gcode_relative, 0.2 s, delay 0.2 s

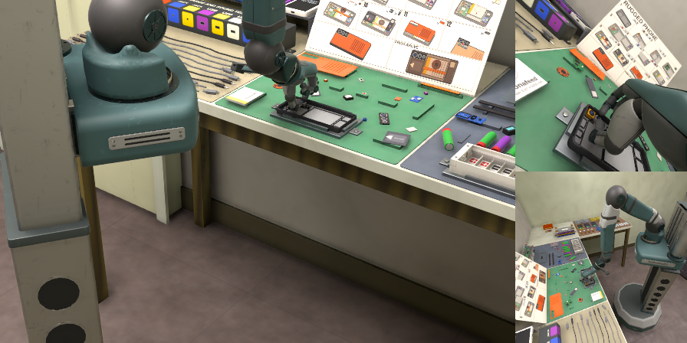R 460 303 14, 20 16 -97, 80 55 26, 4, tips 17 32 106, 18 59 108, 7 44 64. Base. Camera -100 -1131 767, 26 82 -51, 95 -30 0

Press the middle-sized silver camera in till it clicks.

G91 G1 X-0.2 Y-0.3 Z6.7 A0.0 B0.0 C0.0 S5.1
M100 (middle) 0.0 -0.2 3.1
